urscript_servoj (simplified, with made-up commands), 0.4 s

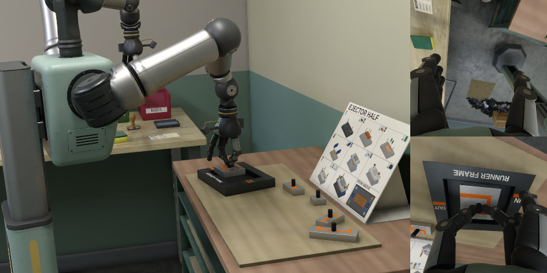R joints 113 4 -118 92 -61 23 76, 517 27 85, -1 3 -100, -21 98 3, 5, tips 0 -11 145, 23 77 145, 0 12 146, -23 77 145. L joints 4 143 -15 102 -67 49 -166, 375 552 309, 0 0 -100, 0 -100 0, 126, tips 0 76 145, 23 -74 147, 0 -74 147, -23 -74 147. Torso joints 737. Base. Camera -217 -1640 616, 36 90 -24, 92 -38 -6
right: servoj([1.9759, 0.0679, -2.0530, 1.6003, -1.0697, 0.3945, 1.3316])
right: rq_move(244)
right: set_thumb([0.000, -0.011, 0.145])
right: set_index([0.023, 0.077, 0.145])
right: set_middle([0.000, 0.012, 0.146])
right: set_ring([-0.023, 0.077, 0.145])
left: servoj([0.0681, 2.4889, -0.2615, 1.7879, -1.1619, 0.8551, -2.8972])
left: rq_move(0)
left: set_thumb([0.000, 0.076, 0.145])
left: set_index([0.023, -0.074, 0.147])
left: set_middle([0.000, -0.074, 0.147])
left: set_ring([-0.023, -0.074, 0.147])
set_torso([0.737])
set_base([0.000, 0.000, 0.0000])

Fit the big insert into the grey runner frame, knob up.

right: servoj([1.9511, 0.0682, -2.0595, 1.5978, -1.0552, 0.3713, 1.3307])
right: rq_move(255)
right: set_thumb([0.000, 0.006, 0.136])
right: set_index([0.023, 0.077, 0.146])
right: set_middle([0.000, -0.014, 0.133])
right: set_ring([-0.023, 0.077, 0.146])
set_base([0.000, 0.000, 0.0003])
